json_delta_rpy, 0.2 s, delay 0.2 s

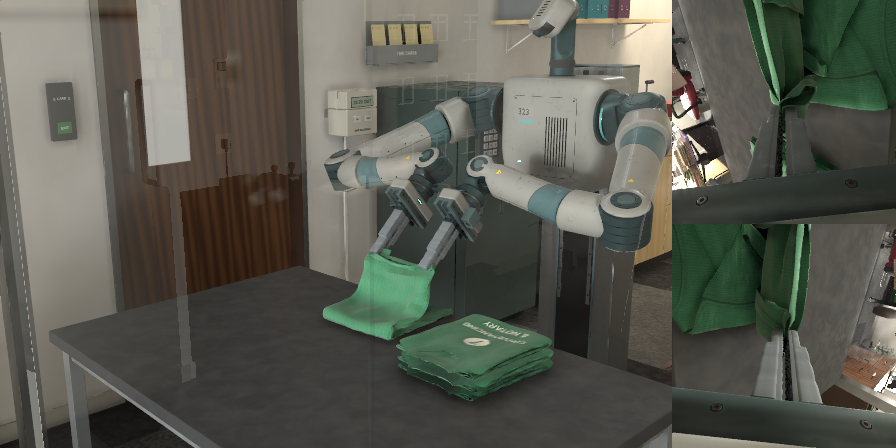R 647 -80 129, 74 0 -67, 67 0 74, 4. L 647 68 124, 73 0 -68, -68 -1 -73, 5. Base. Camera 1861 1146 610, -64 -73 -23, -75 67 -2

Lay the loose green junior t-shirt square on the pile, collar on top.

{"right": {"position": {"x": -9.2, "y": -0.1, "z": -12.6}, "rotation": {"roll": -0.1, "pitch": -3.4, "yaw": 0.0}, "grip": 0.00}, "left": {"position": {"x": -10.1, "y": -1.0, "z": -12.5}, "rotation": {"roll": 0.0, "pitch": -3.5, "yaw": 0.0}, "grip": 0.00}}
